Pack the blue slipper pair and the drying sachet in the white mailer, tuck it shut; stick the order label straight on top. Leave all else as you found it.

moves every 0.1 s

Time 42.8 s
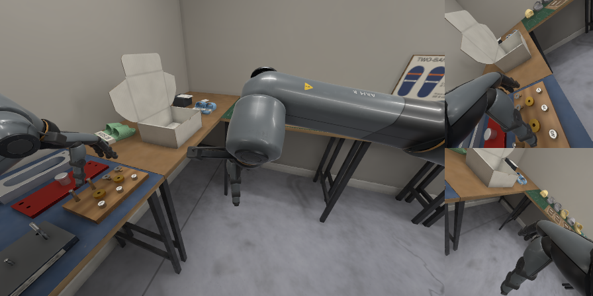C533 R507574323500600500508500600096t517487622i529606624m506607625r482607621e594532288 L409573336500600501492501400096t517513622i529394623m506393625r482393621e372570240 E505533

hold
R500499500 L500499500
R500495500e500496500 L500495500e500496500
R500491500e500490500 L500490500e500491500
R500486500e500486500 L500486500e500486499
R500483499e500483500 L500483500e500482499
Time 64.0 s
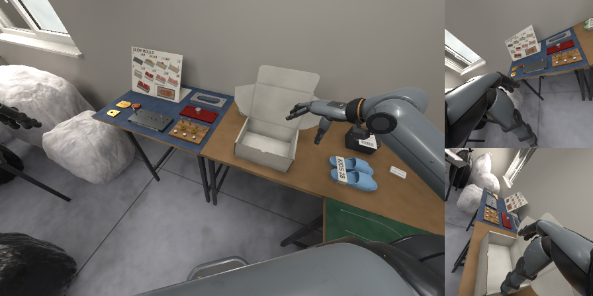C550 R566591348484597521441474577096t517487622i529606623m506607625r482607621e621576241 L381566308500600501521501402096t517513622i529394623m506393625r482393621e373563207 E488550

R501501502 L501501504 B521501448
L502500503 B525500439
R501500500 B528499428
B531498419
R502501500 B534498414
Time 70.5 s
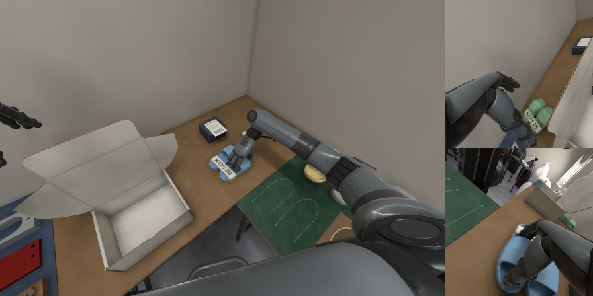C551 R522656356500600499423500436079t517499624i528594625m506597624r483596621e582592300 L381566308500600501521501402096t517513622i529394623m506393625r482393621e373563206 E488550

Rt500499500i500501500m500499500
Rt500496499
Rt500499499i500499499m500497500r500497500
Rt500507499i499491499m500491500r501492500
Rt500511500i499489500m500488500r501488500
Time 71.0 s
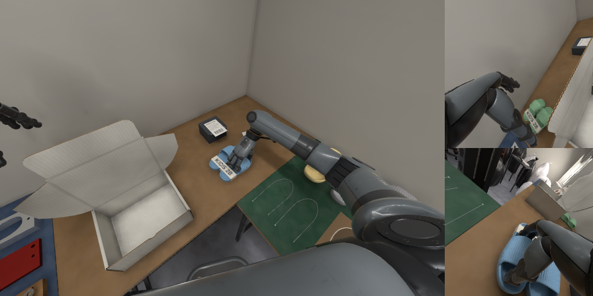C551 R522656356500600500423500436071t517503624i528590624m506592625r483593621e582592300 L381566308500600501521501402096t517513622i529394623m506393625r482393621e373563206 E488550

Rt500512500i499487500m500488500r500498500
Rt500511500i499487500m500488500r500504500
Rt500510500i499489500m500488500
Rt499500500i500502500m500502500r500499500
Rt500504500i500501500m500505500r500499500
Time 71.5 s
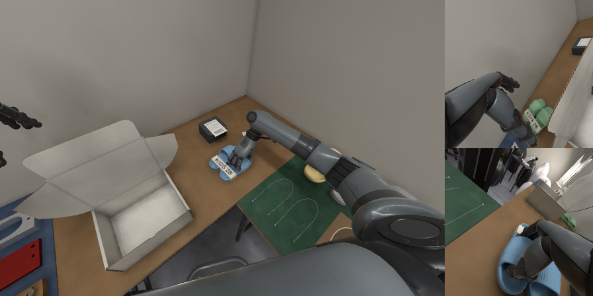C551 R522656356500600500423500436046t517514624i526577625m506575625r483592621e582592300 L381566308500600501521501402096t517513622i529394623m506393625r482393621e373563206 E488550

Rt501508499i500498499m500504499r500498500
Rr500498500
Rt501510498i499492499m500495499
Rt500509499
Ri499492500m500496500r500498500
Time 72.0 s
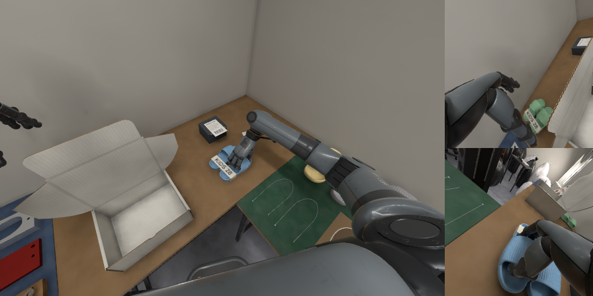C551 R522656356500600500423500436042t517517623i526576624m506576624r484589621e582592300 L381566308500600501521501402096t517513622i529394623m506393625r482393621e373563206 E488550

R500498500t500509499
R500493500t501509499r500498500
R500485500
R500474500
R500465499
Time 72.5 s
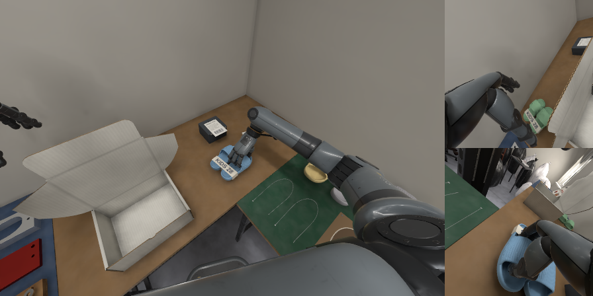C551 R521650356500600500423500436041t517518623i526575625m506574624r484588621e584591301 L381566308500600500521500402096t517513622i529394623m506393625r482393621e373563206 E488550

R499460497
R496460494t501510499i499492499m500498500r500498500
R490464485
R484470474
R478477464e512498492
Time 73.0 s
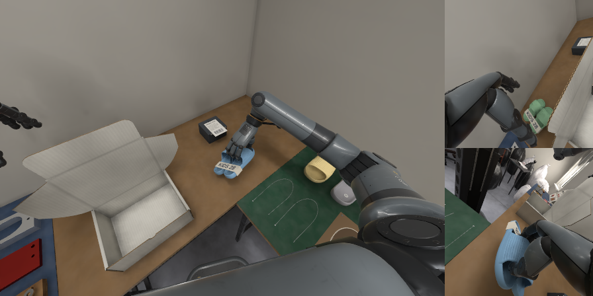C551 R517631350500600500423500436037t517519623i526573624m506574624r484586621e589587300 L381566308500600500521500402096t517513622i529394623m506393625r482393621e373563206 E488550

R475480459500501500500t501509499m500498500r500498500e511499492
R473482457e507502493
R471484457e503504495
R467487460
R463492464499500501500t502510499i500494499m500497499r500498500
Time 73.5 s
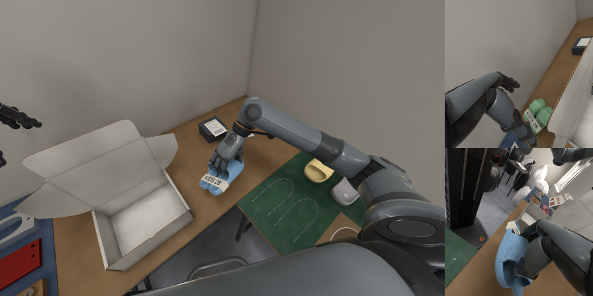C551 R502622327501600500423501437036t517520623i526572624m506573624r484584621e591587297 L381566308500600500521500402096t517513622i529394623m506393625r482393621e373563206 E488550

R459496468
R455499471500501501500
R453501473
R452501474
R452502473t500509499i500494500m500497500r500498500
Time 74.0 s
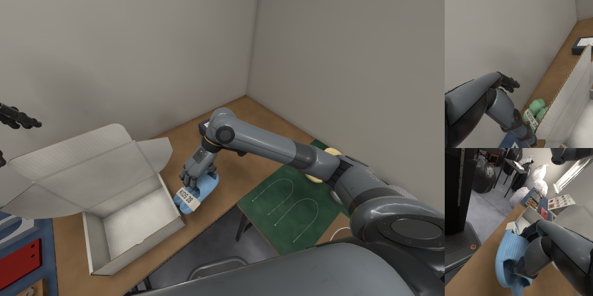C551 R478621311501600500422501437033t518522623i526571624m506572624r484583621e577593302 L381566308500600500521501402096t517513622i529394623m506393625r482393621e373563206 E488550

R452502473
R453502473500501501500
R453501473
R455501475r500498500
R459501477
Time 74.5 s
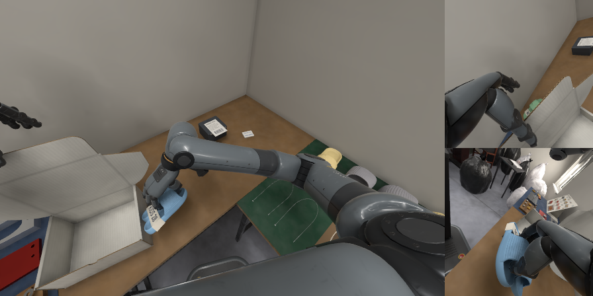C551 R453623297501600500422501438032t517522623i526571625m506571624r484581621e556596306 L381566308500600500521500402096t517513622i529394623m506393625r482393621e373563206 E488550

R469501482500501502500
R480500489
R491500495
Rr500498500
hold
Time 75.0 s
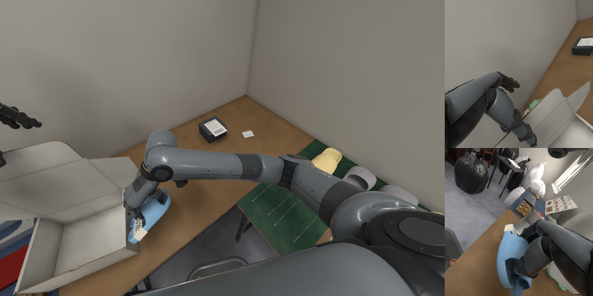C551 R443623291500600500421500439030t517523623i526570625m506570624r485579621e547596306 L381566308500600501521501402096t517513622i529394623m506393625r482393621e373563206 E488550

hold
R501499500 L497495493502500501500
R502498501t500509499i500493499m500496499r500498500 L492489485504501502500
R504497502 L483486474506502504500
R505496503 L474487465507504506500t500498501i500502501m500503500r500503500
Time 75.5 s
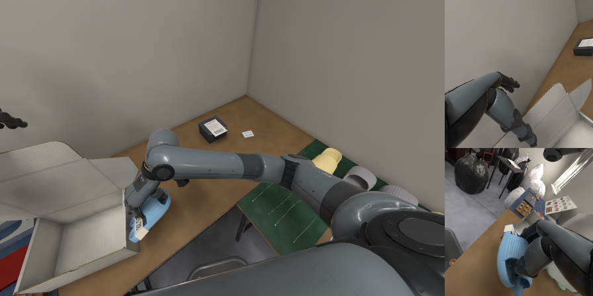C551 R444623292500600500421500439029t516524623i526569624m506570624r485577621e548596306 L377562302497600506519507402096t517513622i529394623m506393625r482393621e375570203 E488550

R506495504 L465493460506506509500t500492502i499508501m500508500r501508500
R506495504 L459500459504507511500t500489501i499511501m500512500r501512500
R506495504 L456504459503508512500t500490501i499511500m500512500r501512500
R505495504 L458507459502508512500t500488500i499511500m500512500r501512500
R504493503 L466516461498508510500t500488500i499512500m500512500r501512500
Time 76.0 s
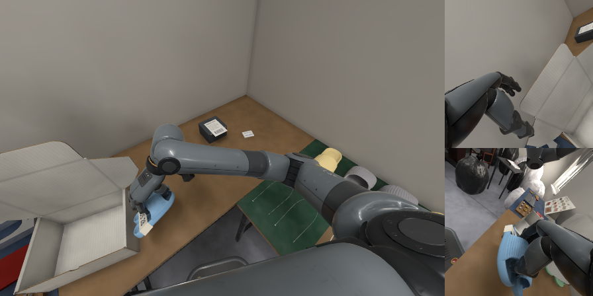C551 R447620294500600500421500439028t516524623i525568624m506570624r485576621e551595307 L356562281479596517504518402074t517499624i528409625m506408625r483409621e385586193 E488550

R502491502t502508498i500495499m500496499r500498500 L476526464494507508500t500489500i499512500m500512500r501512500
R501490502 L489539468488505505500t500489500i499505500m500506500r501506500
R500489501 L499548471484504503500t500493500i500503500r500505500
R499488501 L504550474483504502500t500501500i500502500m500502500r500502500
R499488501 L505549477484506501500t500498500i500504500m500504500r500503500e517499477
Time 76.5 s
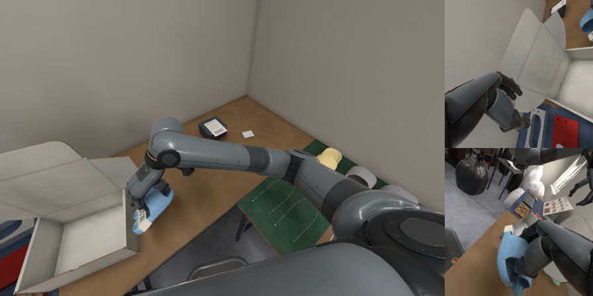C551 R447615295500600500421500438026t517525622i525568624m506569624r485575621e550593308 L350583264471596499493497400050t517486624i527420625m506419625r485421621e396592182 E488550

R499488500 L504545484487511498500t500492499i500505500e512498484
R498488500t500506499i500495499r500498500 L504539492492515495500t500499500i500502500m500502500
R498489501 L503534499496519493500t500496500i500503500m500502500
R498489501 L503530503498522491500t500502500i500499500m500501500
R499488501 L503528505498523491500m500499500
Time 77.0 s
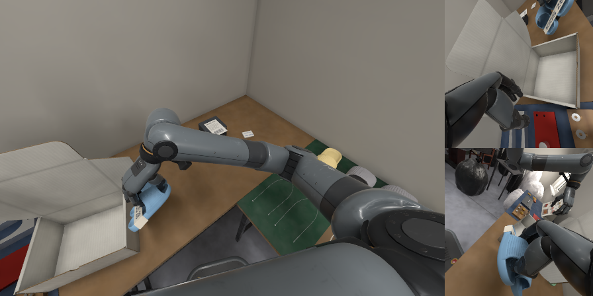C551 R447609295500600500421500439026t517526622i525567624m506569624r485574621e548591310 L352604260478597494463486408042t517482624i526424625m506423625r485422621e399592179 E488550

R499488501 L502529505499523491500t500502500m500499500
R499489500 L502529505499523490500
R499488500 L503528506499523490500e485491511
R498488501 L503528506499523491500e482485509
R498488501 L502528505499522491500e480482511
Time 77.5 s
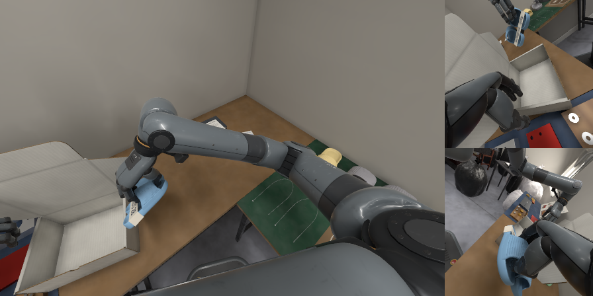C551 R446603295499600500421500438026t517526622i525567624m506568624r485574621e546588312 L354620263494600497425494434045t517484624i526423625m506422625r485422621e391589185 E488550

R499489500 L502528505499521491500e481483515
R500490500 L502525505499520492500e482484518
R500492501 L502519503499515494500e486488515
R500495501 L501512502499510496500e491492510
R500497500t500507499i500496499m500496498r500498499 L501505501e496496505
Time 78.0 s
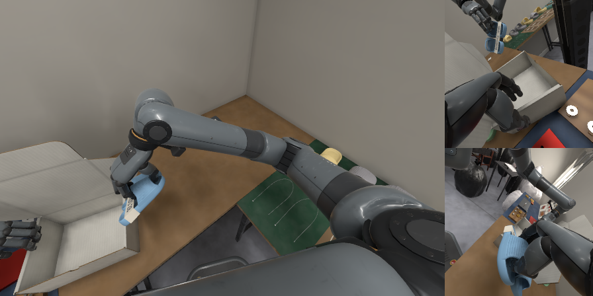C551 R445598296500600500421500438025t517526622i525567624m506568624r485574621e544586312 L355632265506600495408504461045t517484624i526423625m506422625r485422621e383581192 E488550

hold
hold
hold
Ri500496500r499500500 L500505499t500497500i500503500m500503500r500503500
L501510499t500495500i500505500m500505500r500505500
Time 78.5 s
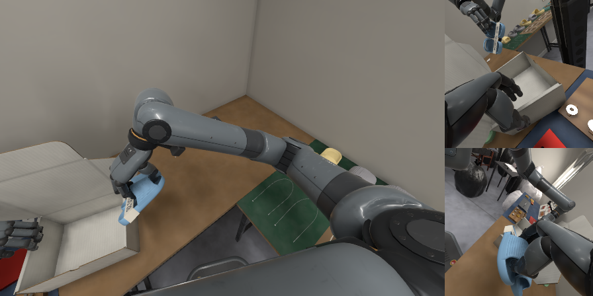C551 R445598296500600500421500438025t517525623i525567624m506568623r485573620e544586313 L355633265506600495408504461044t517483624i526423625m506423625r485423621e383581193 E488550

L502516499t500495500i500505500m500505500r500505500
L502519498t500499500i500501500m500501500r500504500
L502518498t500494499i500503499m500501499
L502513499t499500500i500501500m500501500
L501506500t500496500i500503500m500502500
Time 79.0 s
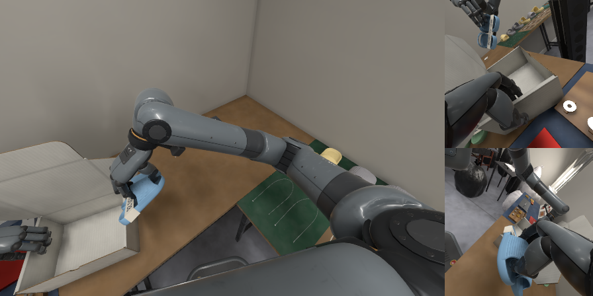C551 R445598296500600500421500438025t517525623i525567624m506567623r485573620e544586313 L356642264506600495408504461032t517477623i526429624m506427624r485429621e384584193 E488550

Lt500501500i500500501
Lt500497500i500501500
Li500503500m500502500r500503500
Lt500496500i499506500m500505500r500505500
Lt500496500r500505500
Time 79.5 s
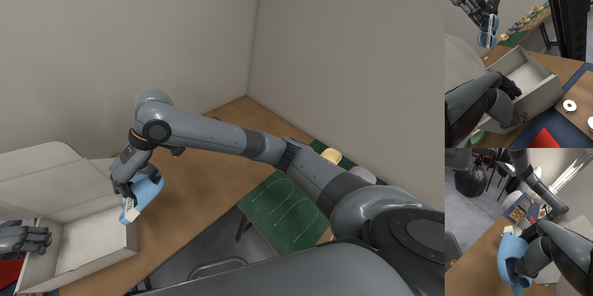C551 R445598296500600500421500438025t517525623i525567624m506567623r485573620e544586313 L356642264506600495408504461025t517474623i525433625m506432624r486432621e384585193 E488550

Lt500496500i499506500m500505500r500505500
Lt500497500i499506500m500505500r500505500
Lt500497500i499506500m500505500r500505500
Lt500496500i499506499m500505500r500505500
Lt500496500i500501499m500505500r500505500
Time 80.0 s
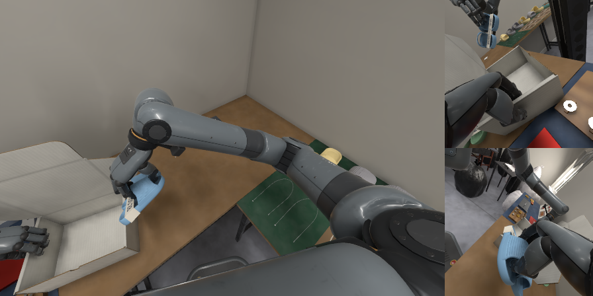C551 R445598296500600500421500438025t517526623i525566624m506567623r485573620e544586313 L356642264506600495408504461012t517468623i525440625m506439624r486440621e384585193 E488550

Lt500496500m500505500r500506500
Lt500496500m500505500r500506500
Lt500496500m500499500r500501500
Lt500498499i500501500m500501499r500502499
Lt501493497i500503499m500502498r500503499
Lt501489496i500506498m500504498
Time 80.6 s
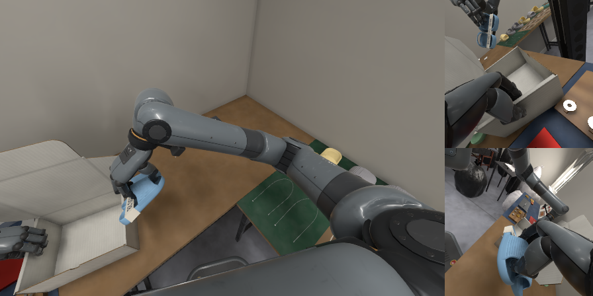C551 R445598296500600500421500438025t517526623i525566624m506567623r485573620e544586313 L356642264506600495408504461007t517465623i525441624m506442624r487443622e384585193 E488550

Lt501488496r500503499
Rt502507499i500496499r499500500 Lr500504499
hold
hold
L505499501r500504498
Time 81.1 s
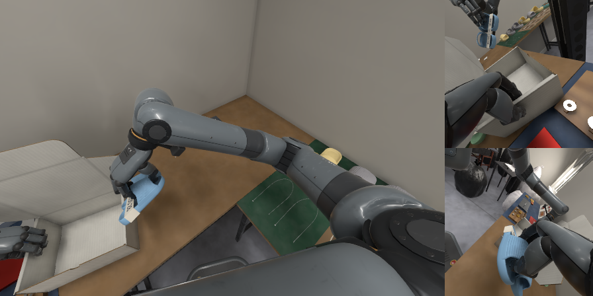C551 R445598296500600500421500438025t518526623i525566624m506567623r485573620e544586313 L356642264506600495408504461006t517464623i525442624m506442624r487444622e384585193 E488550

L510499502500499500500
L517500503500497500500
L523500503500495500500m500503499r500502499
L527499504500495500500
L529499505500495500500i500505499
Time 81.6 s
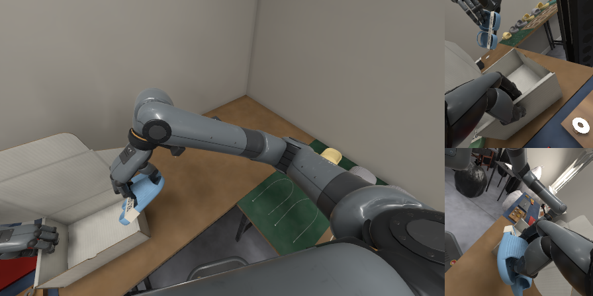C551 R445598296500600500421500438024t518526623i525566624m506567623r485573620e544586313 L366642266506600495410503456005t517464623i525442624m506443624r487445621e388586188 E488550

L529500506500495500500e509501486
Rt500507499i500496499r499500500 L529500506501495500500
L529500505501495500500
L529499505500495500500
L529499505500496500500
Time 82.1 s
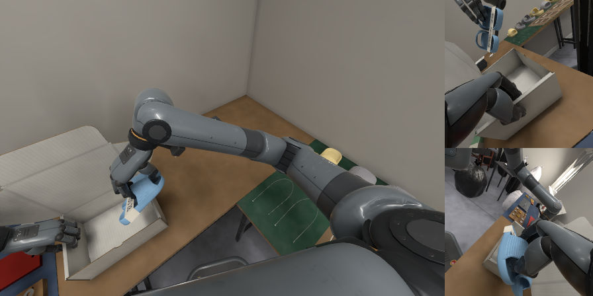C551 R445598296500600500421500438024t517526623i525566624m506567623r485573620e544586313 L381642269506600496415503448005t517464623i525442624m506443624r487445621e393587182 E488550

L530500505500496500500
L530500505500495499500
L529499505501495500500
L527499505501495500500
L526500505500496500500
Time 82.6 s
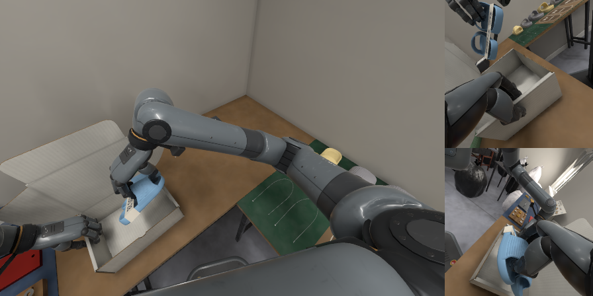C551 R445598296500600500421500438024t517526623i525566624m506567623r485573620e544586313 L397642272507600497420504441005t517464623i525442624m506443624r487445621e397589177 E488550

L520500504500497500500
L513500502t500492498i500504499r500501500
Lt500497500i500501500m500501500
L502499500t500501500i500499500m500499500r500499500
Li500499500m500498500r500498500
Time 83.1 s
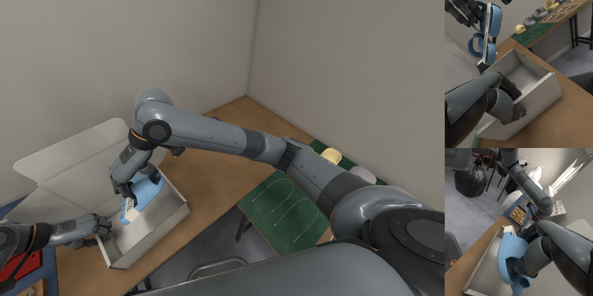C551 R445598296500600500421500438024t517526623i525566624m506567623r485573620e544586313 L403642273507600497421504438007t517465624i525441625m506443624r487445621e399589176 E488550

Lt500502500i500498500m500498500r500497500
Lt500502500i500498500m500497500r500497500
Lt500506500i501494500m500493500r499493500
Lt500509500i501491500m500490500r499489500
L500500500500499500500r499491500
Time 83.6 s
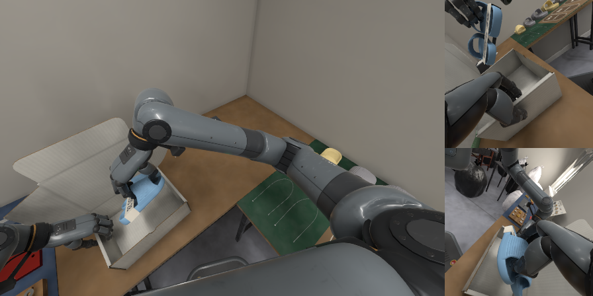C551 R445598296500600500421500438024t517526623i525566624m506567623r485573620e544586313 L403642273507600497421504439020t517472623i525434625m506435624r486437621e399589176 E488550

Lr499493500
Lm500498500
hold
L500499500t500502500i500498500m500498500r500498500
L500494500t500503500m500498500r500498500
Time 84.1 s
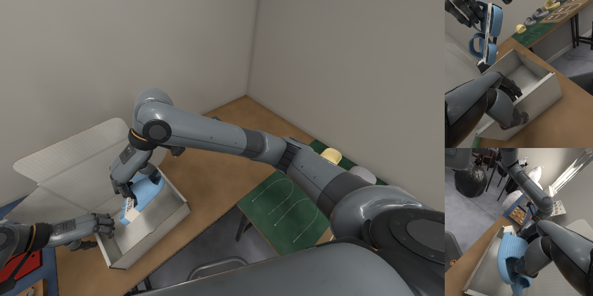C551 R445598296500600500421500438024t517526623i525566624m506567623r485573620e544586313 L403642273507600497422504438031t517477623i526429625m506429624r485429621e399590176 E488550

L500487499
L498478496500499500500
L496470492501498500500t500503500i500497500m500497500r500497500
L492465482502495501500t500508500i501492500m500492500r499492500
L489464474503493501500t500513500i501487500m500487500r499488500
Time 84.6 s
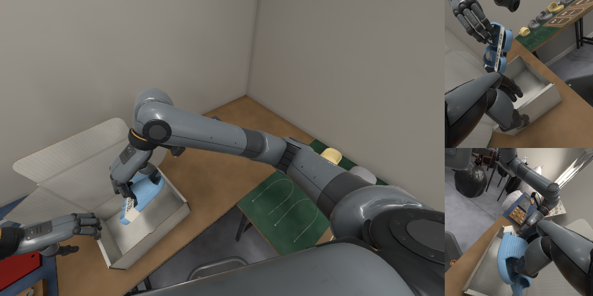C551 R445598295500600500421500438024t517526623i525566624m506567623r485573620e544586312 L400627267506600500425504434044t517483623i526423625m506423624r485423621e402586171 E488550

L487466469503492501500i501490500r499490500
L486469469503492501500t500506500e526489475
L488476475503493500500e514469474
L492484484501495500500e500453478
L495492493e495464488
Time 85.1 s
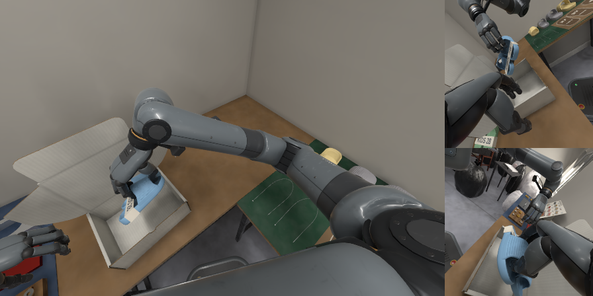C551 R445598296500600500421500438024t517526623i525566624m506567623r485573620e544586313 L395614256505600505433507426060t517491623i527415625m506415624r484415621e411574158 E488550

Le497485496
hold
hold
R496503501
R491507504500499500500
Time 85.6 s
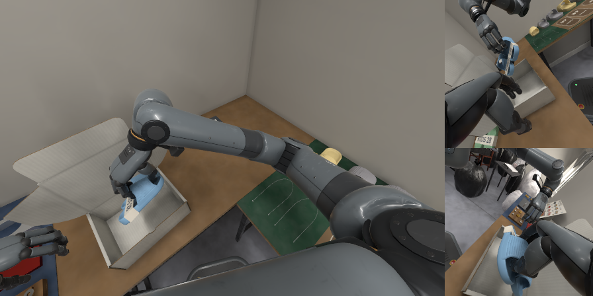C551 R444599296500600500421500438024t517526623i525566624m506567623r485573620e544586313 L394614255505600505433507426060t517491623i527415625m506415624r484415621e410570157 E488550

R484511508500498500500
R479515510500498500500 L500500500
R479520511500498500500 L500500500501500500500
R481524510500498500500
R486529507501498501500
